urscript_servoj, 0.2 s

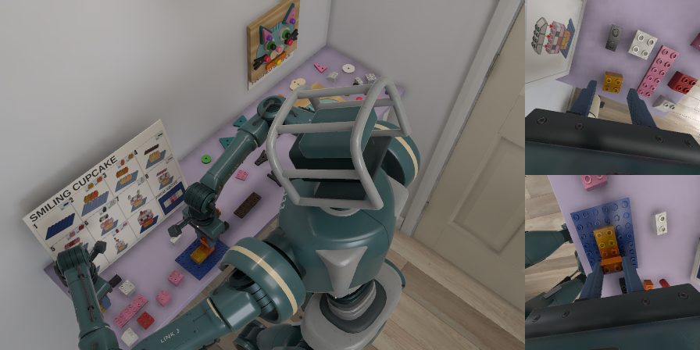R joints 81 -5 -99 90 -99 82 5, 339 118 58, 1 0 -100, 100 4 1, 30. L joints 50 71 -58 96 78 -85 -58, 426 425 50, -1 0 -100, -98 -18 1, 50. Torso joints 384. Base. Camera -244 543 1322, 39 -44 -81, -74 -67 0
servoj([1.4208, -0.0940, -1.7248, 1.5736, -1.7302, 1.4292, 0.0800]) # right
rq_move(184) # right
servoj([0.8641, 1.2475, -1.0149, 1.6766, 1.3534, -1.4797, -1.0113]) # left
rq_move(138) # left
set_torso([0.384])
set_base([0.000, 0.000, 0.0000])

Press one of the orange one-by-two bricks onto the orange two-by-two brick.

servoj([1.4130, -0.0894, -1.7341, 1.5822, -1.7391, 1.4217, 0.0855]) # right
rq_move(255) # right
set_base([0.000, 0.000, -0.0001])
